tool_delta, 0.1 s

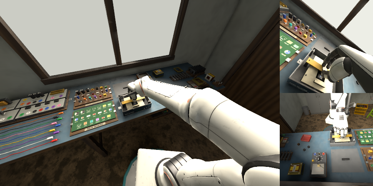R -50 538 469, -3 100 8, -34 -8 94, 14, tips 21 48 177, 34 82 178, 9 85 177, -14 61 80, -31 59 72. Base. Head 4 45. Camera 606, 0 71 70, 100 0 0

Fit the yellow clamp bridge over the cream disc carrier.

R502499500500500500486t501514496i498493498m500493497r500500500l500500500 B500500500 E500500
